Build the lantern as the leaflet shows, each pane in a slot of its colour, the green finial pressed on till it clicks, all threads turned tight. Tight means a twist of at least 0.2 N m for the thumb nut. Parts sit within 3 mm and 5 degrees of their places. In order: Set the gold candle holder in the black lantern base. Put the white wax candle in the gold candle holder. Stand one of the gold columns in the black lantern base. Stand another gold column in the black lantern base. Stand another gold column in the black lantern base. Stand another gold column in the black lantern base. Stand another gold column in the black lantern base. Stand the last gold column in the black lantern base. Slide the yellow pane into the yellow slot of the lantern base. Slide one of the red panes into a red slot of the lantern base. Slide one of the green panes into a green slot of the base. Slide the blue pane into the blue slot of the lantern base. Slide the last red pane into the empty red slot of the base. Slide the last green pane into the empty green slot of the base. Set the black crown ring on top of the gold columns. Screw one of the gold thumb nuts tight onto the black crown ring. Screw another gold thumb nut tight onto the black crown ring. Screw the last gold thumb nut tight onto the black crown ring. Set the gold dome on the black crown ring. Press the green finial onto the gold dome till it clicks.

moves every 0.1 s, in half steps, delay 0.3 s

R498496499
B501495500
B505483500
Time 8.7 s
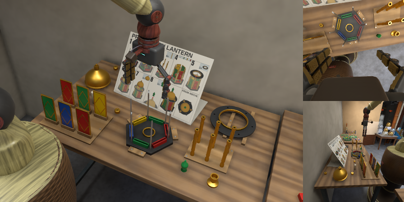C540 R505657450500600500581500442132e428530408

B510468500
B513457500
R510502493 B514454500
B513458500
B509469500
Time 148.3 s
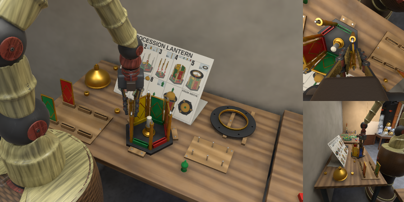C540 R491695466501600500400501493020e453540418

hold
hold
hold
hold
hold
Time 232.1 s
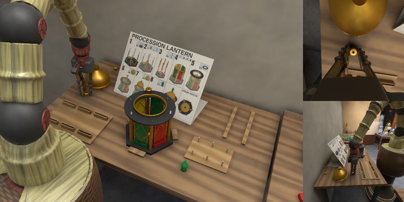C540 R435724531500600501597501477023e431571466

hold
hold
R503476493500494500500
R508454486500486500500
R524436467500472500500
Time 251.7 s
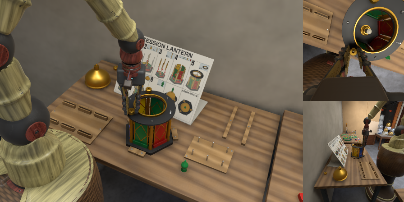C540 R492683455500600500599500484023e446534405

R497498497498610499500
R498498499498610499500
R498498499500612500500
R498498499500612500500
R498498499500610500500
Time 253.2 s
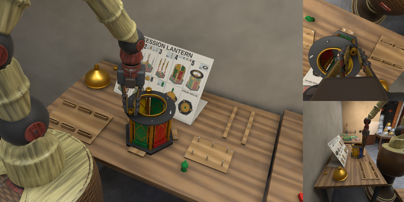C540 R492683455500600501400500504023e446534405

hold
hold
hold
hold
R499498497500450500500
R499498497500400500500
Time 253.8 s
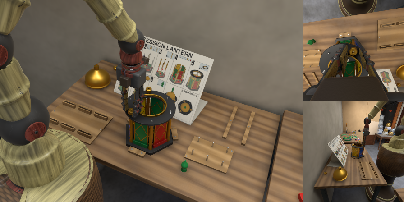C540 R492683455500600501414500552036e446534405

R501498498500382500500
R501496498500382500500
R499496497500382500500
R499496497500380500500
R499498497500380500500
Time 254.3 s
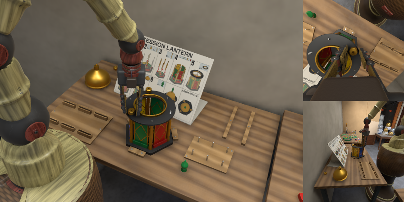C540 R492683455500600500401500484036e446534405

R501498498499382502500
R501498498499382502500
R501496498502380501500
R499496497502380501500
R500496496500382500500
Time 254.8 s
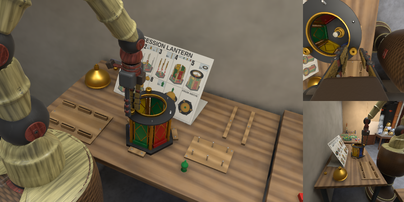C540 R492683455500600500461499408036e446534406

R499498497500382500500
R501498498500380500500
R501498498500380500500
R501496498500380500500
R499496497500382500500
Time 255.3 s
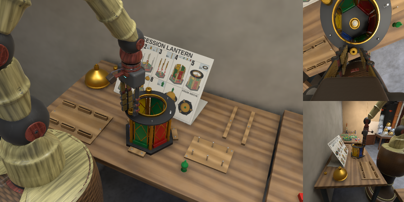C540 R492683455500600500574500433036e446534406

R499498497500382500500
R499498497500380500500
R501498498500380500500
R501496498500382500500
R499496497499382502500
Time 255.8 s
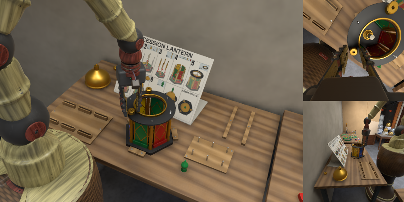C540 R492683455501600500592499538036e446534405

R499496497499380502500e501504498
R501498498502380501464
R499498497502382501500
R499496497500390500500
R499496497500430500500
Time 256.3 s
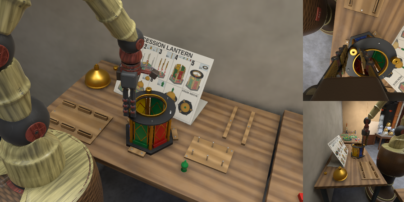C540 R492683455500600500505500600036e446534405

R501498498
hold
R501498498500500500500
hold
hold
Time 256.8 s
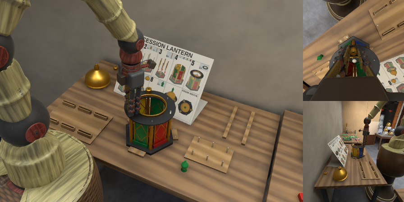C540 R492682455500600500444500583024e446534405

R501498498500546500500
R501498498500594500500
R500498496501610498500
R500498496501610498500
R500498496500610500500
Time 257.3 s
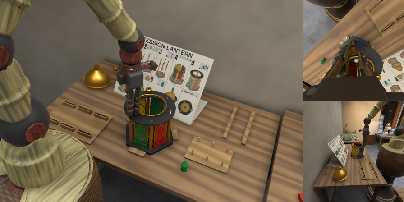C540 R492683455500600500456500590023e446534405

R500498496500610500500
R500498496500612500500
R500498496500612500500
R500498496500610500500
R500498496500610500500
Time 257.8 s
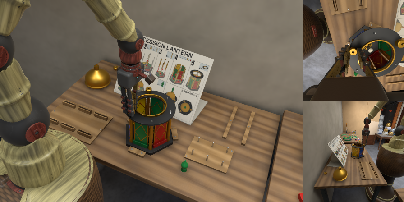C540 R492683455501600500563499578023e446534405

R497498497500610500500
R497498497500612500500
R497498497500612500500
R497498497500610500500
R497498497500610500500
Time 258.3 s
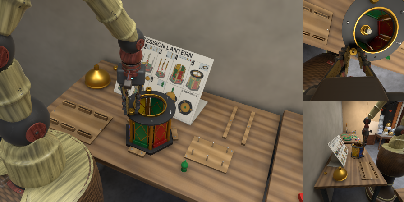C540 R492683455501600500599499484023e446534405

R497498497500612500500
R497498497500612500500
R496498498498610499500
R498498499498610499500
R498498499500612500500
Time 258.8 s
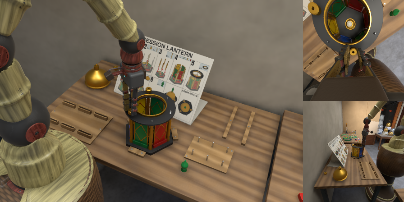C540 R492683455500600500536500407023e446534405

R498498499500612500500
R498498499500610500500
R498498499500610500500
R498498499500610500500
R498498499500612500500
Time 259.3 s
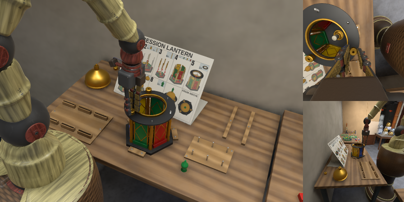C540 R492683455500600500437500422023e446535405

R500498500500612500513
R501498498500610500500
R501498498500602500500
R501498498500564500500
R499496497500524500500
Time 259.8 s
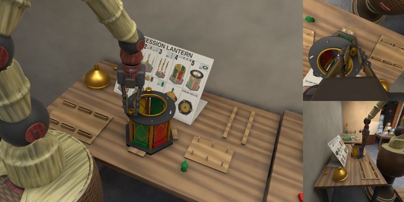C540 R492683455500600501401500515023e446534405

hold
hold
hold
R501498498
hold
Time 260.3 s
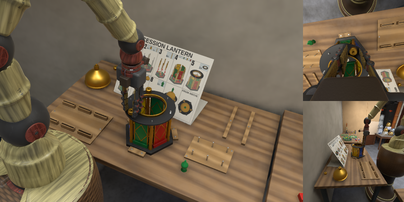C540 R492683455500600501415499552036e446534405

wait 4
R499496497
hold
hold
R499498497
hold
R499498497500492500500
R499496497500454500500
R499496497500414500500
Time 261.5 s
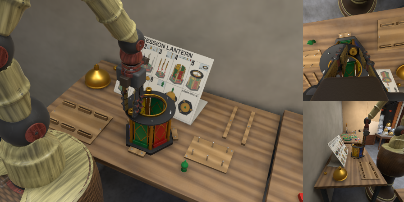C540 R492683455500600501415499552036e446534405

R501496498500396500500
R501498498500392500500
R499498497500392500500
R499498497500392500500
R499496497500392500500
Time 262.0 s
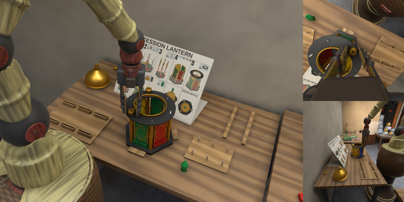C540 R492682455500600500400500501036e446534405

R501496498502392501500
R501496498501394503500
R501498498500394500500
R499498497500392500500
R499498497500392500500
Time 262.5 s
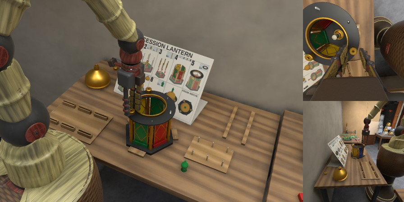C540 R492682455500600500456500410036e446534405

R499496497500392500500
R499496497500392500500
R502496496500392500500
R502498496500392500500
R501498498500392500500
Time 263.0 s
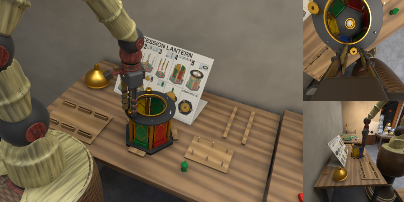C540 R492682455500600499553499415036e446534405

R499498497500392500464
R499496497500392500500
R501496498500400500500
R501498498500438500500
R501498498500478500500
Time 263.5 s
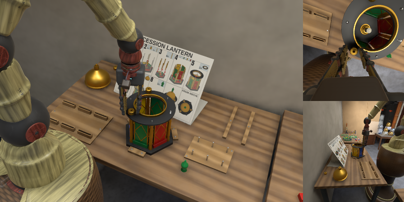C540 R492683455501600500600499501036e446534405

hold
hold
hold
hold
R497498497500546500500
